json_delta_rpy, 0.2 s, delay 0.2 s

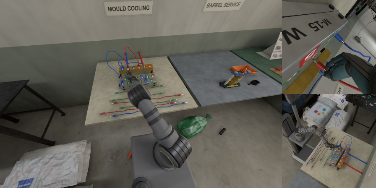R 717 143 117, 96 -27 -7, 27 96 0, 0, tips 12 35 104, 19 47 105, 4 41 105. Base. Head -9 52. Camera 13 146 674, 62 -9 -78, -15 -99 0

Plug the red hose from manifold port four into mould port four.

{"arm": {"position": {"x": 0.2, "y": 0.2, "z": -11.7}, "thumb": {"thumb_x": 0.6, "thumb_y": 2.2, "thumb_z": -1.4}, "index": {"index_x": -0.5, "index_y": -2.3, "index_z": -1.0}, "middle": {"middle_x": 0.2, "middle_y": -1.2, "middle_z": -0.7}}}
